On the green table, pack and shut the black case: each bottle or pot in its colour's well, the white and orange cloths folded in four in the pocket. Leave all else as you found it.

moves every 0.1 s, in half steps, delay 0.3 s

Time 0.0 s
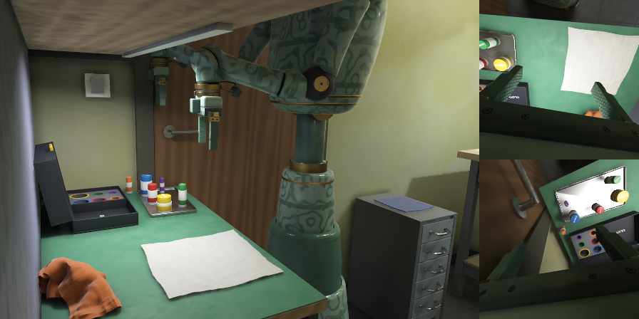C511 R428515592500600501532501405110e497483590 L479537496500600500532500405110e551494499

hold
B500503500
B498509500
B497518500
B495527500
B494534500
B493539500
B493542500
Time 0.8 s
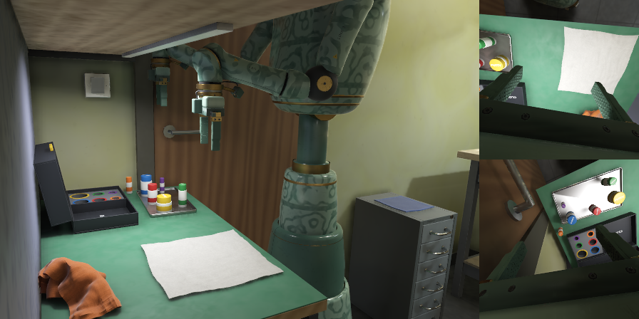C511 R431516588500600500532500405110e499483587 L481537492500600500532500405110e552494496

B492544500
B492544500
R503498499 B492542500
B493538500
B495531500
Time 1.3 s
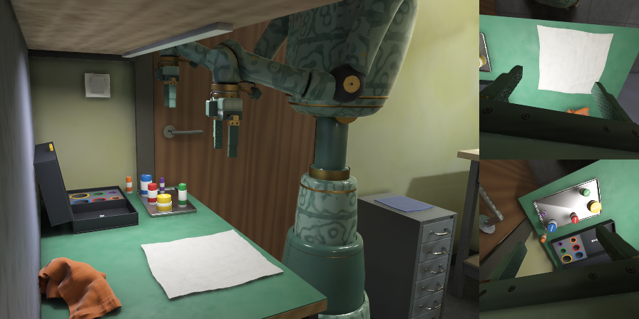C511 R442516568500600501532501405110e510483567 L493537471500600500532500405110e563494477

B496524500
B497516500
hold
hold
hold
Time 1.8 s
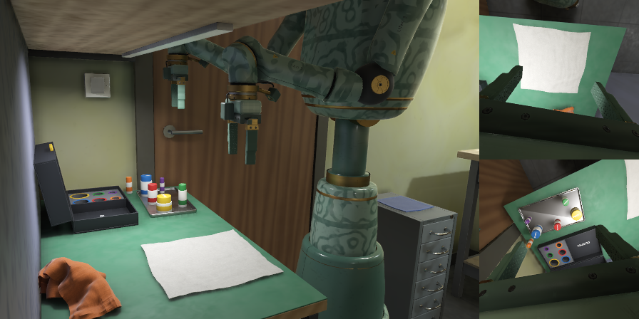C511 R451515551500600501532501405110e519483550 L501537455500600500532500405110e572494459

hold
hold
hold
R509502500500502500497 L509488491500506500500
R515506505500504500489 L514472484500512500500
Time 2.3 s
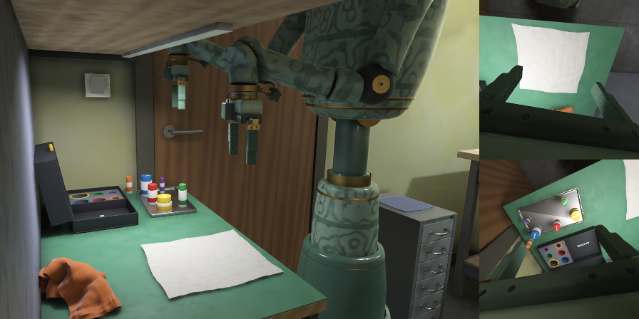C511 R451516552500600501532501405110e520483549 L501537455500600500532500405110e573494458

R528510506500506500500 L525456474500520500500
R535512505500506500500 L531448466500524500500e509502509
R525508503500504500500 L522464475500516500500e507502479
R508502501500502500500 L507488490e505500441
L497498497e504494418
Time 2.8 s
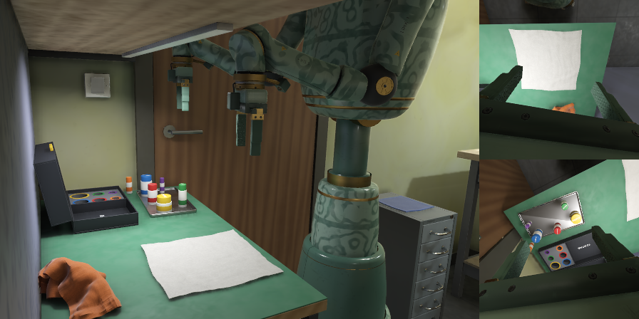C511 R455517552500600501529501404099e523485549 L505530450500600500521500402110e575494459

Le502488409
L499500502500502500500e499480405
Le495472405
L502498501e490464410
Le486456415
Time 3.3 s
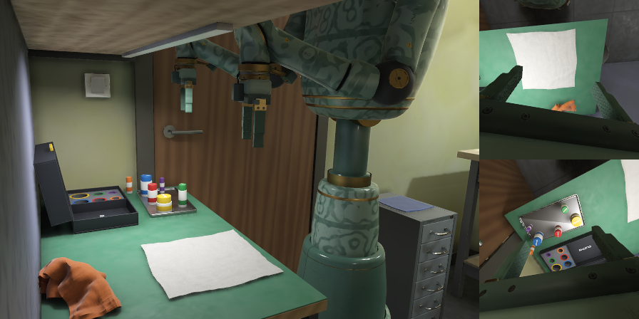C511 R457518552500600501527501404099e526486548 L507527448500600500516500401110e576493444

R500500500500500500491 Le482452419
R513504501500504500500e511508509 L510480487503508499500e492452426
R531510503500508500487e528520521 L528450467503522499500e512456431
R543514506500510500500e539526531 L538430456502532501500
R548516506498510499493e542526534 L541426453502534501500
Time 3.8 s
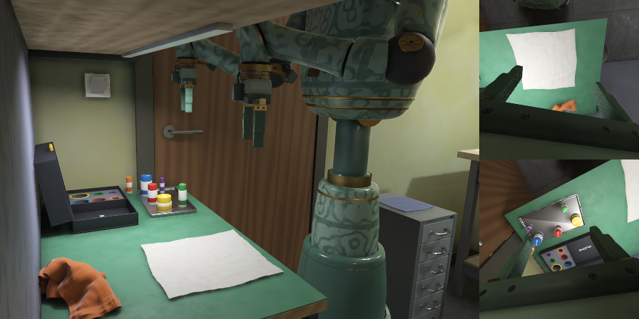C511 R458518552500600501527501404090e526486548 L507526447500600499515499401110e573483420

R543516507498508499500e540522533 L539428454500532500500
R540518505500508500497e539518525 L536434455500532500500
R532514506500508500500e533512515 L528448462501526498500
R523508504e521508512 L520462476501518498500
R513504501498502499500e510504511 L510478487500510500500
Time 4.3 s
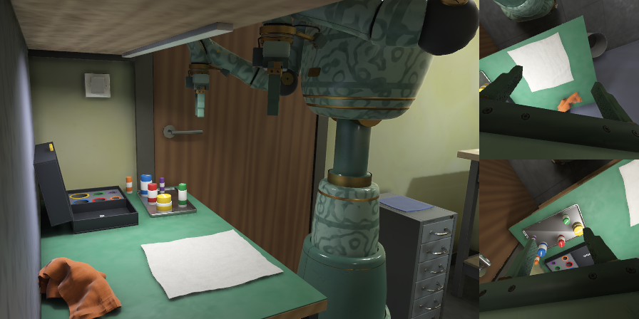C511 R469522554500600501518501402070e536492556 L518508435499600500487500401110e579471402

L504492495
hold
hold
hold
R501500503502500501500
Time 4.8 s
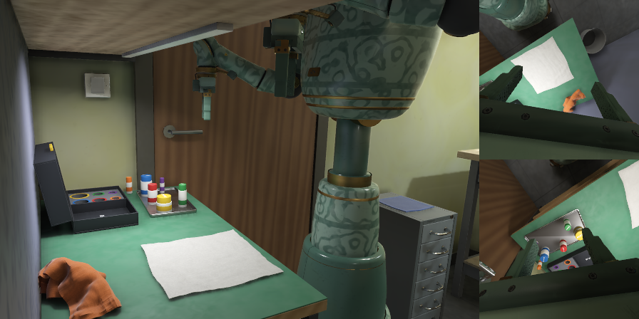C511 R473524554500600500515500401070e541494559 L521501430500600501475501403110e583464396

R503504508506496501500
R505508513512490499500
R506512520518484499500
R508514530524478500500
R511516538533472500500
R511516544540464499500
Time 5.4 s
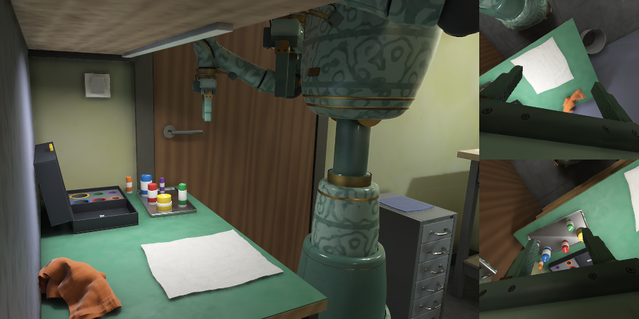C511 R474525556500600505519504402070e541494560 L521501430500600501475501403110e583464396

R509514552547456497500
R509510552553448495500e530508525
R505506551558440493500e536508527
R500496544563434491500e535506534
R495488535569428489500e537504539
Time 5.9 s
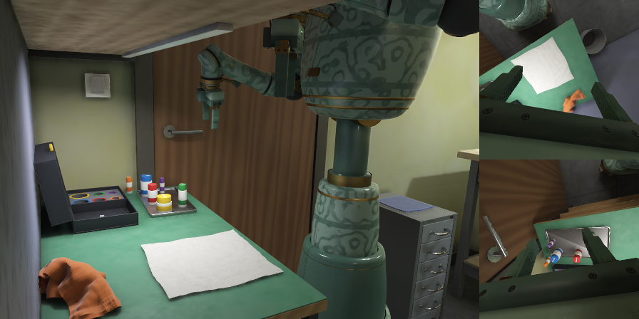C511 R476529567495593537547535419070e546496566 L521501430500600501475501403110e583464396

R486480520571426488500e537502539
R479474503571424488500e534500542
R472468485569424489500e528496544
R463464470568424491500e522496543
R454458457566426495500e514496542
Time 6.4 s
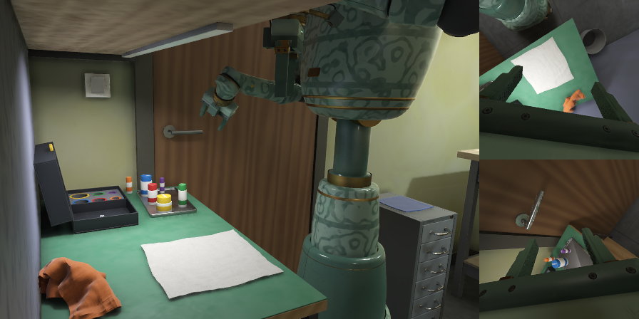C511 R475527577464558573582557495070e556497575 L521501430500600501475501403110e583464396

R449454448562430500500e505494537
R443452441558434502500e496492538
R440448438557436504500e488492536
R442446434556440508500e482492536
R446444429554440511500e477492536
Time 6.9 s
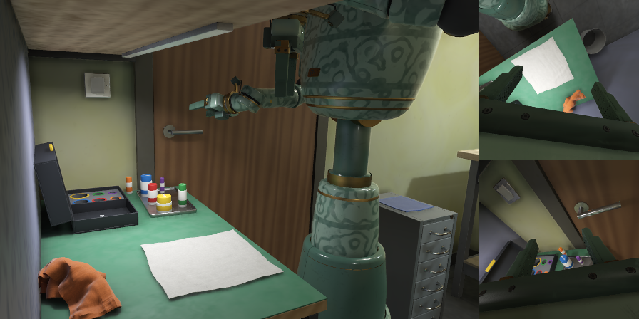C511 R464517567419518555558526577070e561496586 L521501430500600501475501403110e583464396

R454448426554440511500e474490537
R467454423556442512500e474488537
R479460420555440514500e473488536
R493466418554438516500e473486536
R508472420550438516500e471484535
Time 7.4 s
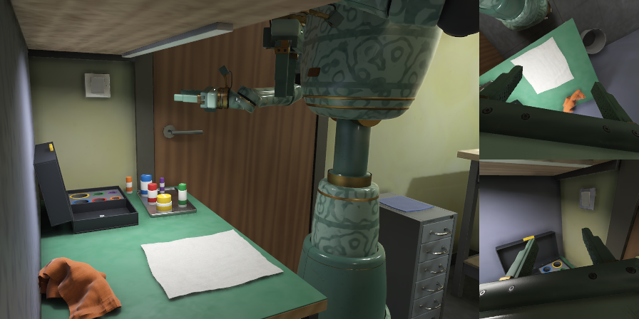C511 R450504548400495504505477597070e556494595 L521501430500600501475501403110e583464396

R520476423545438516500e467482533
R533482427540438514500e468482532
R543484434537438510500e467482529
R553488443536438508500e465480528
R561490453533440504500e463478527
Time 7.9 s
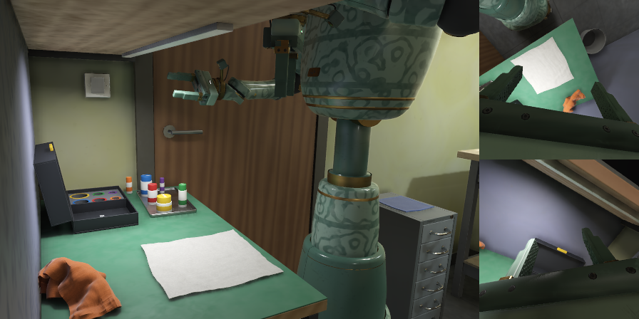C511 R450497525416494446464432564070e549491603 L521501430500600501475501403110e583464396

R567494469532442502500e465478524
R569500483535444501500e468478523
R569506498536446499500e467478520
R567512513538450500500e467478520
R560514527541454501500e469478519
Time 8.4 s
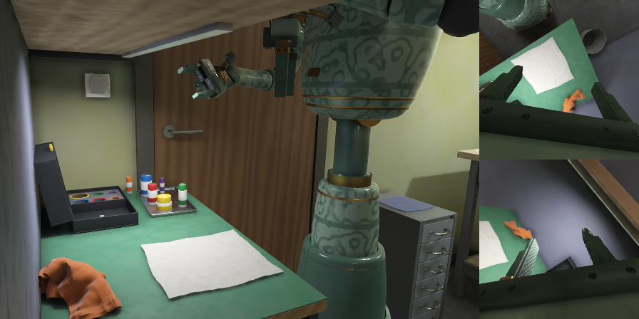C511 R466496511458516411447416510070e541486610 L521501430500600501475501403110e583464396

R552518539543458502500e471478515
R545518551542462504500e473478516
R536516560544464505500e475478517
R527514567543468507500e475476515
R518510572542472508500e478476514
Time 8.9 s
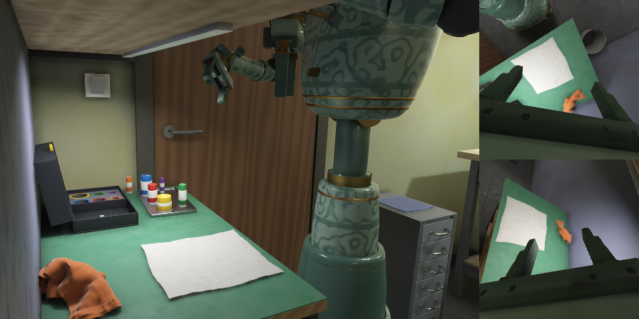C511 R484501516499551414455423455070e534480616 L521501430500600501475500403110e583464396

R509506572542476510500e479480512
R502502573539478511500e480480511
R495500573539480511500e482480511
R491496568536482512500e482480510
R487492567534484513500e485482509
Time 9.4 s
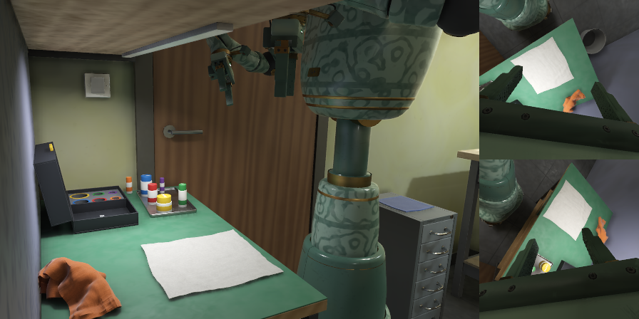C511 R491506535515582444479448418070e529474620 L521501430500600501475501403110e583464396

R486488560529486513500e488484508
R484486554527488512500e489486506
R482486549524490511500e489486506
R484486541520492509500e491488505
R484486535517494510500e491490505
